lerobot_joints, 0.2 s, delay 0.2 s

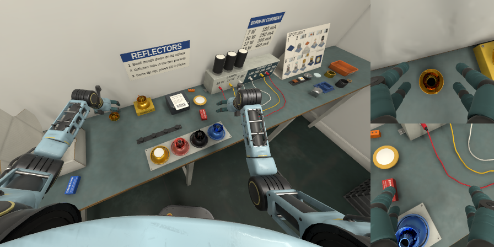R joints 24 0 -7 89 -2 -81 98, 616 -198 921, 53 -1 -85, -2 -100 0, 112, tips 19 -66 131, 19 66 131, -19 66 131, -19 -66 131. L joints 29 41 -18 67 37 -61 103, 612 462 871, 49 11 -86, 22 -98 0, 73, tips 19 45 131, 19 -45 131, -19 -45 131, -19 44 131. Torso joints 766. Base. Camera 126 6 1456, 58 4 -82, 7 -100 0
{"right_j1.pos": 24.0, "right_j2.pos": 0.2, "right_j3.pos": -7.1, "right_j4.pos": 89.4, "right_j5.pos": -1.6, "right_j6.pos": -81.1, "right_j7.pos": 98.4, "right_grip.pos": 100, "right_thumb_x.pos": 18.6, "right_thumb_y.pos": -65.8, "right_thumb_z.pos": 130.8, "right_index_x.pos": 18.6, "right_index_y.pos": 65.9, "right_index_z.pos": 130.9, "right_middle_x.pos": -18.6, "right_middle_y.pos": 65.9, "right_middle_z.pos": 131.0, "right_ring_x.pos": -18.6, "right_ring_y.pos": -65.5, "right_ring_z.pos": 131.2, "left_j1.pos": 29.2, "left_j2.pos": 40.7, "left_j3.pos": -18.5, "left_j4.pos": 67.4, "left_j5.pos": 37.4, "left_j6.pos": -60.5, "left_j7.pos": 102.7, "left_grip.pos": 66, "left_thumb_x.pos": 18.6, "left_thumb_y.pos": 45.0, "left_thumb_z.pos": 131.4, "left_index_x.pos": 18.6, "left_index_y.pos": -44.5, "left_index_z.pos": 131.4, "left_middle_x.pos": -18.6, "left_middle_y.pos": -45.0, "left_middle_z.pos": 131.0, "left_ring_x.pos": -18.6, "left_ring_y.pos": 44.5, "left_ring_z.pos": 131.1, "t1.pos": 766.0, "forward.pos": 0.0, "left.pos": 0.0, "turn_left.pos": 0.0}

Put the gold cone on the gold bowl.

{"right_j1.pos": 24.0, "right_j2.pos": 0.2, "right_j3.pos": -7.1, "right_j4.pos": 89.3, "right_j5.pos": -1.6, "right_j6.pos": -81.1, "right_j7.pos": 98.4, "right_grip.pos": 100, "right_thumb_x.pos": 18.6, "right_thumb_y.pos": -65.8, "right_thumb_z.pos": 130.6, "right_index_x.pos": 18.6, "right_index_y.pos": 65.8, "right_index_z.pos": 131.0, "right_middle_x.pos": -18.6, "right_middle_y.pos": 65.8, "right_middle_z.pos": 131.4, "right_ring_x.pos": -18.6, "right_ring_y.pos": -66.4, "right_ring_z.pos": 131.6, "left_j1.pos": 30.2, "left_j2.pos": 38.8, "left_j3.pos": -19.1, "left_j4.pos": 62.8, "left_j5.pos": 36.7, "left_j6.pos": -57.6, "left_j7.pos": 101.6, "left_grip.pos": 66, "left_thumb_x.pos": 18.6, "left_thumb_y.pos": 45.2, "left_thumb_z.pos": 131.4, "left_index_x.pos": 18.6, "left_index_y.pos": -44.6, "left_index_z.pos": 131.1, "left_middle_x.pos": -18.6, "left_middle_y.pos": -45.3, "left_middle_z.pos": 131.0, "left_ring_x.pos": -18.6, "left_ring_y.pos": 44.6, "left_ring_z.pos": 130.9, "t1.pos": 766.0, "forward.pos": 0.0, "left.pos": 0.0, "turn_left.pos": 0.0}
